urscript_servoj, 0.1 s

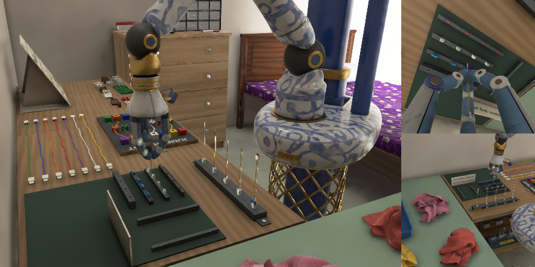R joints 38 34 14 100 -5 46 -81, 493 -205 92, 4 6 -100, 53 85 7, 0, tips 0 -8 146, 6 3 146, -6 3 146. Torso joints 480. Camera 1073 298 430, -79 -50 -36, -54 84 1
servoj([0.6646, 0.5952, 0.2457, 1.7417, -0.0903, 0.8114, -1.4146])
rq_move(255)
set_thumb([0.000, -0.008, 0.146])
set_index([0.006, 0.003, 0.146])
set_middle([-0.006, 0.003, 0.146])
set_torso([0.480])

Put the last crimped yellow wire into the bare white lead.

servoj([0.8197, 0.4933, 0.2885, 1.9247, -0.0222, 0.7451, -1.5626])
set_thumb([0.000, -0.006, 0.145])
set_index([0.002, 0.001, 0.144])
set_middle([-0.002, 0.001, 0.144])
